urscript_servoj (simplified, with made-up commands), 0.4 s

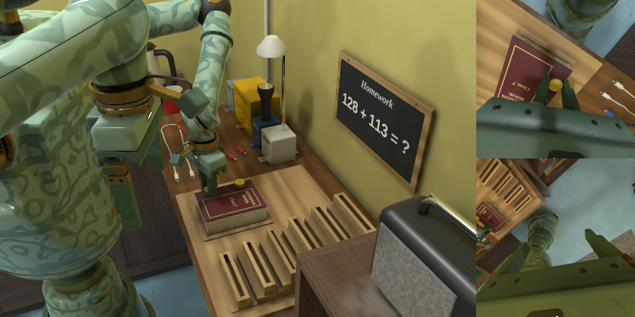R joints 145 60 -110 125 -96 119 -158, 321 -257 397, 0 0 -100, 0 -100 0, 110. L joints 102 33 -130 128 -127 68 -59, 316 151 72, 0 0 -100, -66 75 0, 23. Torso joints 393. Base. Camera 496 -683 738, -10 82 -56, 99 9 -5
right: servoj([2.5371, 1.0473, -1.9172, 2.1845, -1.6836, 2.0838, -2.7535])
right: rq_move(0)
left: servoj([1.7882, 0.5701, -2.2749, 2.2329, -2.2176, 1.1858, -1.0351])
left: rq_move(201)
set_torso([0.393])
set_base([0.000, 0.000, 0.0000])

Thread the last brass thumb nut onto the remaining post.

right: servoj([2.5354, 1.0457, -1.9171, 2.1835, -1.6833, 2.0822, -2.7524])
left: servoj([1.7976, 0.5645, -2.2931, 2.2301, -2.2137, 1.1661, -1.9643])
left: rq_move(173)
